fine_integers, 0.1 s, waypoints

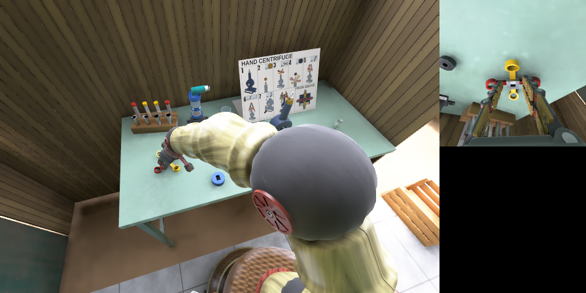R 403 513 34, 21 41 -89, -89 46 0, 48. Base. Camera 46 212 710, 57 13 -81, 22 -98 0
40311,51309,3400,-14091,23166,3510,4847,0,0,0

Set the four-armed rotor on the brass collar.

40349,51346,3011,-14105,23100,3504,2044,2,-34,0
